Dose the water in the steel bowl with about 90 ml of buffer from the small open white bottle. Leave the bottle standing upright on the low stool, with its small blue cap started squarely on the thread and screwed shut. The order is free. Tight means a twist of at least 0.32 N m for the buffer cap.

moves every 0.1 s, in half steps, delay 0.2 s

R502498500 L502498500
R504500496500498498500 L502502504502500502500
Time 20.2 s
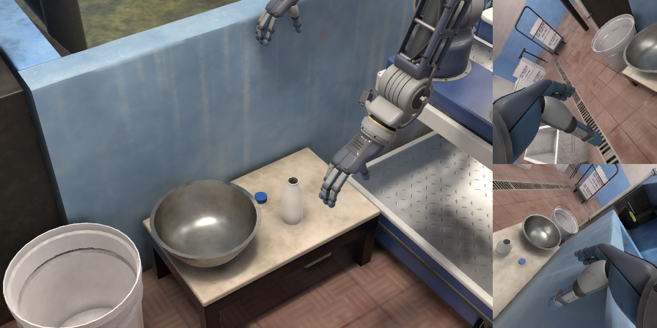C541 R518699599500600500416500446081t513490603i518589604m503590605r489590602e588589616 L543711478500600500584500554081t513510603i518411604m503411605r489410602e599592507

R507502489500496496500 L499506508506500505500
R515506475501490492500 L498516518509500507500
R524510462502484486500 L497526528515500512500
R531514453504480480500 L498536538522498516500
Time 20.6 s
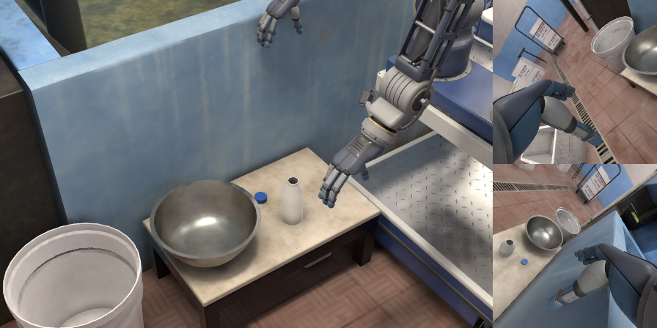C541 R519700597502600500417502444081t513490603i518589604m503590605r489590602e588589615 L543712479498600503584500554081t513510603i518411604m503411605r489410602e599592506

R538518450509478477500 L497544544528498519500
R541518452511478477500 L495548548530498521500
R543518460515480477500 L495548548530498523500
R541516470518480478500 L495548550530498523500
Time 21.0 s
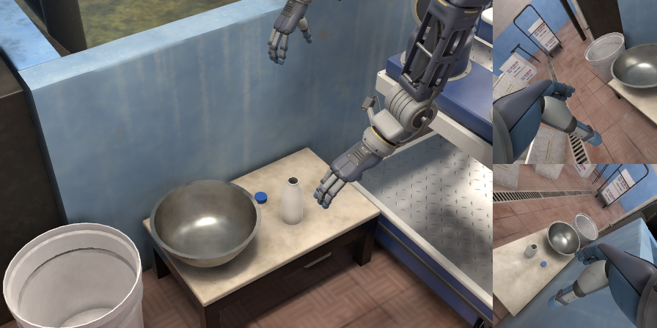C541 R527704586519598507430519431081t513490603i518589604m503590605r489590602e580587604 L541722489484596522583501556081t513510603i518411604m503411605r489410602e595600490

R539514476522480480500 L495550550530500521500
R534512484526482483500 L493550549530500521500
R529512491530482487500 L493550549530498523500
R521508496531484493500 L495550550530498523500
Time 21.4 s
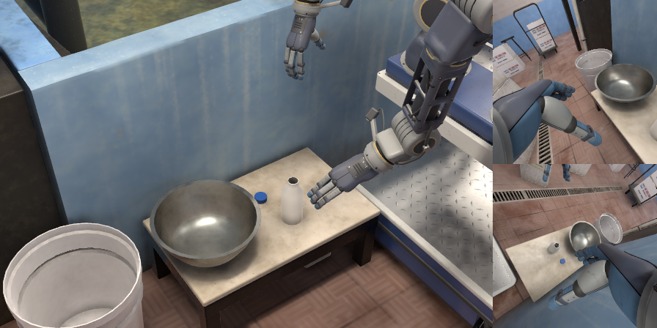C541 R536708581531591526445540427081t513490603i518589604m503590605r489590602e576586593 L539732501469585543582501557081t513510603i518411604m503411605r489410602e587617475

R512504497532484497500 L495550548530498521500
R504502498532484503500 L495552550530498521500
R496500498531486509500 L495552550530498521500
R487496495529486515500 L493552549530500521500
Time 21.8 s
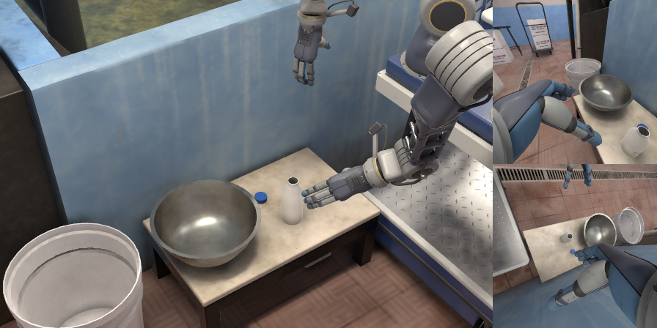C541 R539709582530582548454557431081t513490603i518589604m503590605r489590602e574585584 L537742510457570557581502558081t513510603i518411604m503411605r489410602e583635465

R479492490526484519500 L493552549530498521500
R475492485522484520500 L495552550528498521500
R476490483518486520500 L492552551528498521500
R481492486512490517500 L492552551530498521500
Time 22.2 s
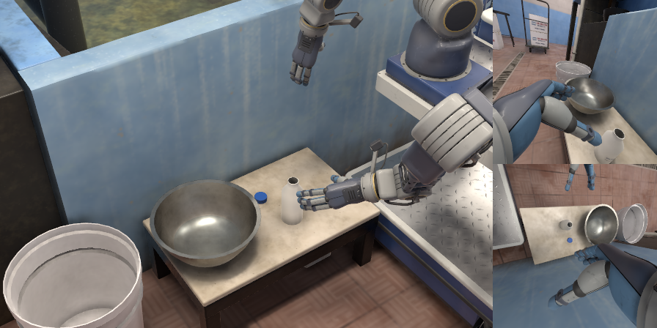C541 R535708581514573567454565439081t513490603i518589604m503590605r489590602e576585571 L536753522447547570580501560081t513510603i518411604m503411605r489410602e580664458

R487494489507494513500 L492552551530498523500
R493496493503496506500 L493548548526500521500
L493542542524500517500
L497532530519498512500
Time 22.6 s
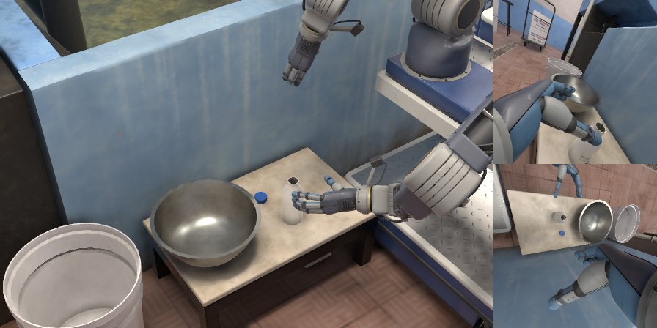C541 R530706578502568573451564441081t513490603i518589604m503590605r489590602e578585561 L533764534440519578579501561081t513510603i518411604m503411605r489410602e582697462

L500520520511498509500
L499510512506500505500
hold
hold
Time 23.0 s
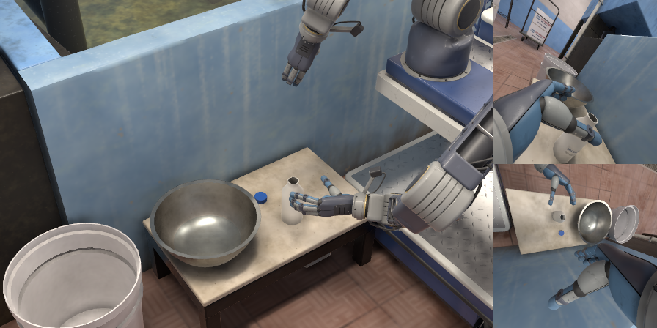C541 R530706578502568573451564441081t513490603i518589604m503590605r489590602e578585561 L533769539439507579579500561081t513510603i518411604m503411605r489410602e583708467

hold
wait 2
R502496502 L500496500
hold
hold
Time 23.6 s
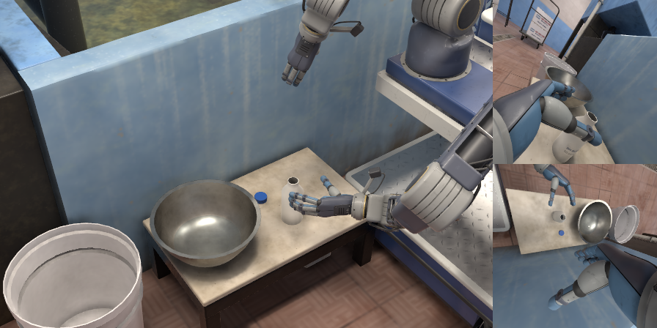C541 R530706578502568573451564441081t513490603i518589604m503590605r489590602e579585561 L533769539439507579579500561081t513510603i518411604m503411605r489410602e583707467

hold
R502504500e500506498 L502504500
R502518500e500520498 L502516500e496518504
R502534500e498536498 L500534500e496534504
R500546502e495546493 L500546500e500546504
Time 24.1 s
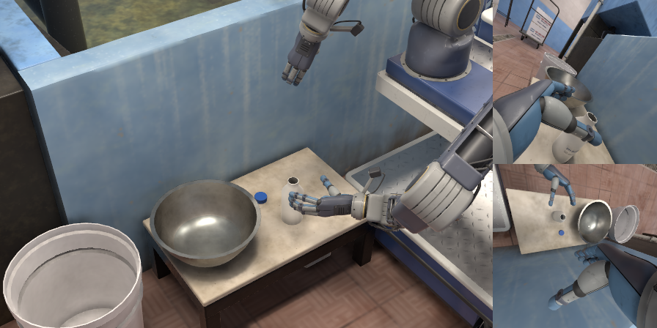C541 R530707578502568573451564441081t513490603i518589604m503590605r489590602e579586561 L533770539439507579579500561081t513510603i518411604m503411605r489410602e583708467

R500552502e491550487 L500552500e502552504
R502548500e495546491 L500548500e502548502
R502542500e500542498 L500540500e500542500
R502534500e505538509 L502532500e498538498
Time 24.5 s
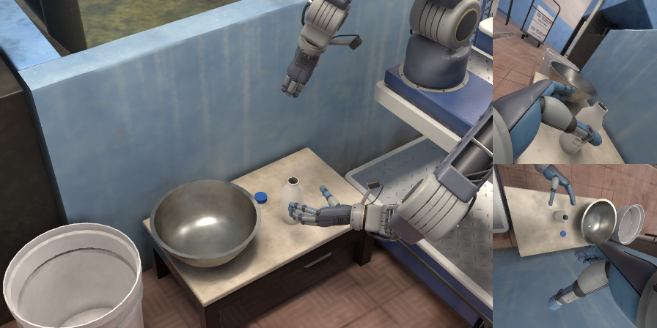C541 R530718578502568573451564441081t513490603i518589604m503590605r489590602e577597559 L533781539439507579579500561081t513510603i518411604m503411605r489410602e583719467

R500520500e510528517 L500520500e498528496
R500506500e507512511 L500506500e498512498
Re502502502
hold
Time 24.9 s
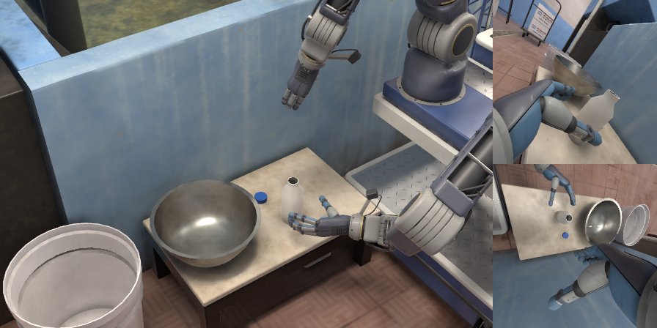C541 R530724578501568573451564441081t513490603i518589604m503590605r489590602e578603561 L533787539439507579579500561081t513510603i518411604m503411605r489410602e583725467

hold
L491502513t500496501i500505501m500505500r500505500
L479504528
L467504543i500505501m500505500r500505500e465504546
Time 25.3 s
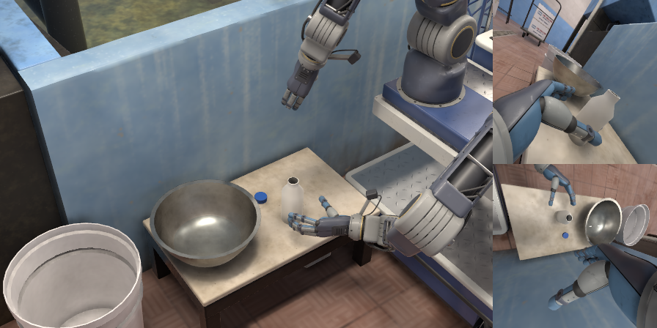C541 R530724578502568573451564441081t513490603i518589604m503590605r489590602e579603561 L532787539439507579579500561081t513510603i518411604m503411605r489410602e582725468

L460504550t500494501m500501500r500503500e453500561
L460504552t500486502i500507501m500502500e455498564
L465504544t500495501i500502500e462498558
L474500531t500490501i500506501m500504500e476498540
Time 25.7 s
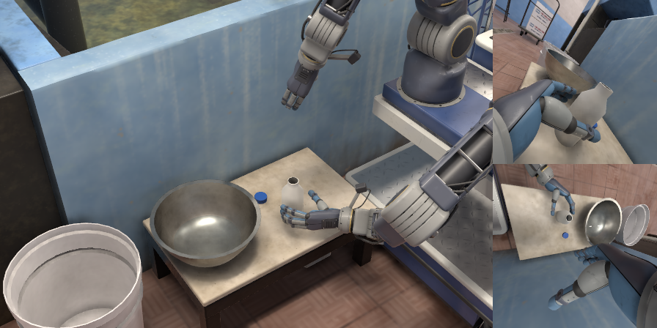C541 R530724578502568573451564441081t513490603i518589604m503590605r489590602e579603561 L525788549439507579579500561075t513504605i518417606m503416605r490416602e574726479

L486498519t500506499i500497499m500501500e490500521
hold
hold
L500500500
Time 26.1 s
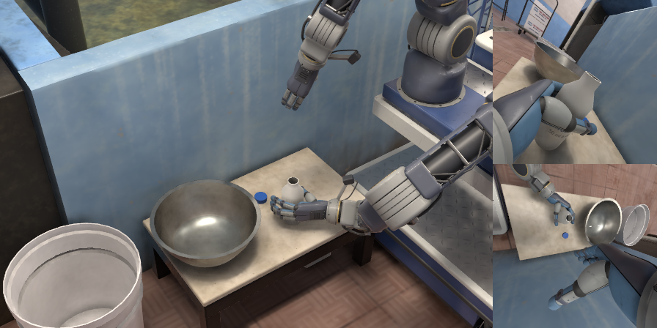C541 R530724578502568573451564441081t513490603i518589604m503590605r489590602e578603561 L520788555439507579579500561066t513498606i518420606m503418605r490417602e571725484

hold
Lt500497499i500506500m500505500r500505500
hold
Lt500496500i500506500m500505500r500505500
Lt500495500i500506500m500505500r500505500
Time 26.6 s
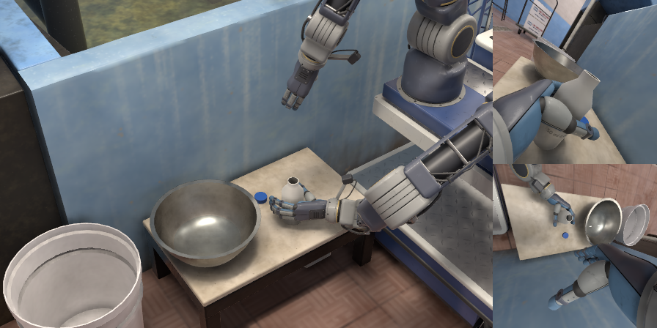C541 R530724578502568573451564441081t513490603i518589604m503590605r489590602e578603561 L520789555439507579579500561072t513503605i518419605m503418605r490418602e571725484

Lt500494500i500506500m500505500r500505500
Li500506500m500505500r500505500
Lt500495500i500506500m500505500r500505500
Lt500495500i500505500m500505500r500505500
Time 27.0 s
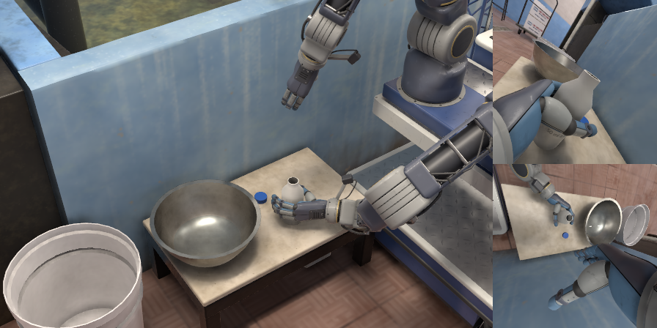C541 R530724578502568573451564441081t513490603i518589604m503590605r489590602e578603561 L520789555439507579579500561056t513496604i518428605m504426605r490425602e571725484

Lt500495500i500505500m500505500r500505500
Lt500495500i500505500m500505500r500505500
Lt500495500i500505500m500505500r500505500
Lt500496500i500499500m500505500r500505500
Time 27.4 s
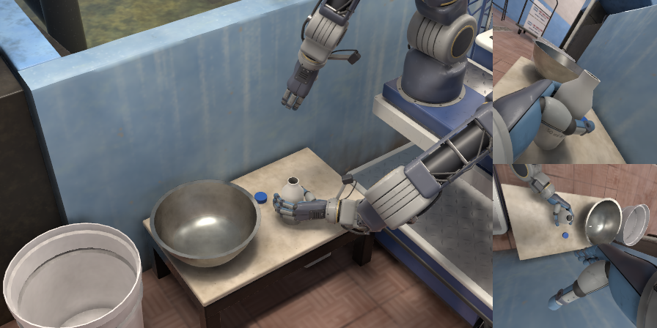C541 R530724578502568573451564441081t513490603i518589604m503590605r489590602e578603561 L520789555439507579579500561045t513490604i518434605m504432605r490431602e571725484

Lt500501500i500499500m500505500r500505500
Lm500505500r500505500
Lm500505500r500505500
Lm500505500r500505500
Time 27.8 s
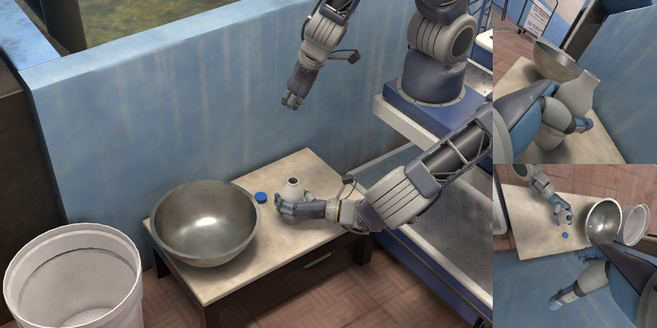C541 R530724578502568573451564441081t513490603i518589604m503590605r489590602e578603561 L520789555439507579579500561040t513488604i518435605m504438605r490437602e571725484

Lm500505500r500501500
Lm500505500r500499500
Lm500505500
Lm500505500
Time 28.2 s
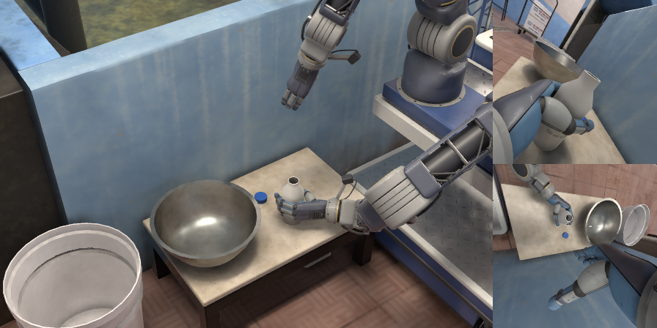C541 R530724578502568573451564441081t513490603i518589604m503590605r489590602e578603561 L520789555439507579579500561038t513490604i518435605m504444605r490440602e571725484

Lm500503500
Lt501484498i500507499m500503498r500502499
Lt502469493i500515497m500506497r500504499
Lt503461487i499520495m500510495r500505499
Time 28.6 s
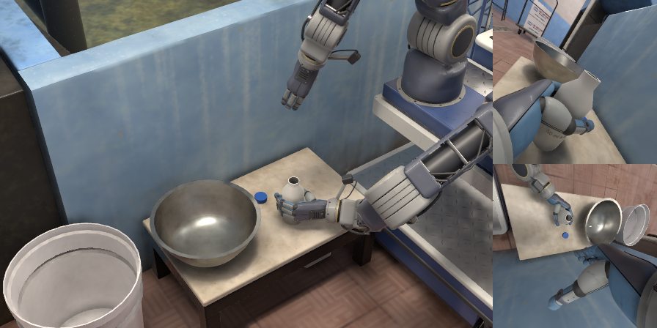C541 R530724578502568573451564441081t513490603i518589604m503590605r489590602e578603561 L520789555439507579579500561037t513491604i518435605m504448606r490439602e571725484

Lt503467489m500512495r500505499
Lt502472491m500512495r500506499
Li500517496m501512495r501506499
Lm501511495
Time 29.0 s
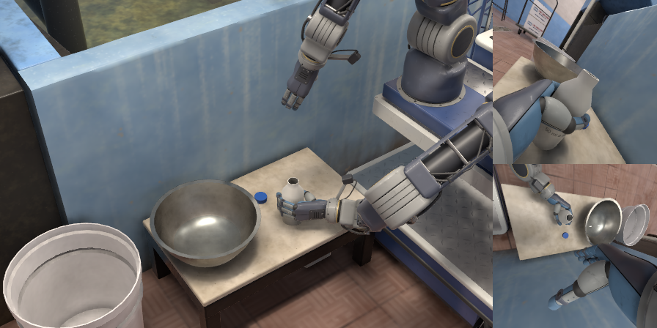C541 R530724578502568573451564441081t513490603i518589604m503590605r489590602e578603561 L520789555439507579579500561023t514479602i517440604m503448604r489441602e571725484

hold
L500496500
L500486500
L500472500
